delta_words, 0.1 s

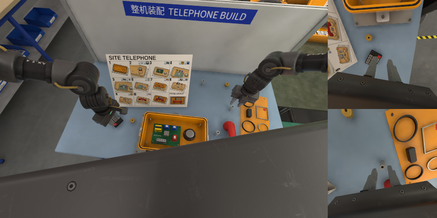R 394 681 374, 0 100 0, 93 0 -37, 30. L -237 626 252, 0 100 0, -40 0 -92, 28. Base. Camera 1558, 0 89 45, 100 0 0

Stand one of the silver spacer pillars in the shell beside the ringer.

R left 1 down 3 near 1 open 4 L right 0 B500500500
